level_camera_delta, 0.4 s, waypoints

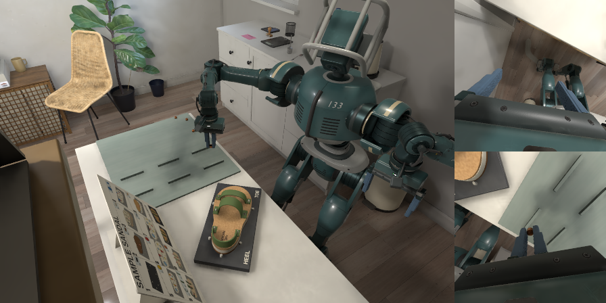R -81 732 944, -1 100 0, -98 -1 18, 13. L 429 624 545, 0 100 0, -66 0 75, 110. Base. Camera 876, -1 63 77, 100 2 0

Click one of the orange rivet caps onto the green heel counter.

R541473360499501500493 L500500500 B500500500
